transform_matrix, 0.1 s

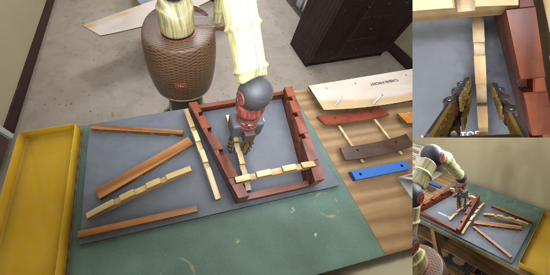R 614 227 46, 0 0 -100, 13 -99 0, 36. Base. Camera 942 99 684, -51 2 -86, 4 100 1
matrix: 0.992 0.127 0.001 0.614 0.127 -0.992 -0.003 0.227 0.000 0.003 -1.000 0.046; gripper: 0.036
base: 0.000 0.000 0.000

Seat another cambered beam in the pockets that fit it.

matrix: 0.992 0.128 0.005 0.614 0.128 -0.992 -0.001 0.228 0.004 0.002 -1.000 0.042; gripper: 0.008
